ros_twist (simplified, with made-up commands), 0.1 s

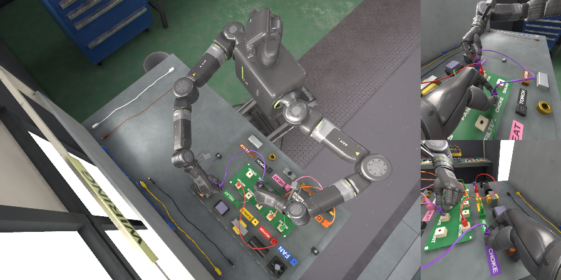R 448 283 58, -54 25 -80, 34 94 6, 1, tips 17 36 124, 17 58 126, 7 45 62, -10 43 56, -21 42 50. L 289 374 66, -32 -51 -80, -82 57 -4, 1, tips 17 -35 124, 16 -57 125, 6 -45 63, -10 -43 56, -22 -42 51. Base. Camera 566 421 1169, -17 -29 -94, -85 53 -1

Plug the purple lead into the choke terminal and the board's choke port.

right_twist: {linear: {x: 0.000, y: -0.007, z: 0.000}, angular: {x: 0.01, y: -0.02, z: -0.62}}
right_gripper: {position: 0.000}
right_thumb: {thumb_x: 0.000, thumb_y: 0.000, thumb_z: 0.000}
right_index: {index_x: 0.000, index_y: 0.000, index_z: 0.000}
right_middle: {middle_x: 0.000, middle_y: 0.000, middle_z: 0.000}
right_ring: {ring_x: 0.000, ring_y: 0.000, ring_z: 0.000}
right_little: {little_x: 0.000, little_y: 0.000, little_z: 0.000}
left_twist: {linear: {x: 0.000, y: 0.000, z: 0.000}, angular: {x: 0.00, y: 0.00, z: 0.00}}
left_gripper: {position: 0.000}
left_thumb: {thumb_x: 0.000, thumb_y: 0.000, thumb_z: 0.000}
left_index: {index_x: 0.000, index_y: 0.000, index_z: 0.000}
left_middle: {middle_x: 0.000, middle_y: 0.000, middle_z: 0.000}
left_ring: {ring_x: 0.000, ring_y: 0.000, ring_z: 0.000}
left_little: {little_x: 0.000, little_y: 0.000, little_z: 0.000}
cmd_vel: {linear: {x: 0.000, y: 0.000}, angular: {z: 0.00}}
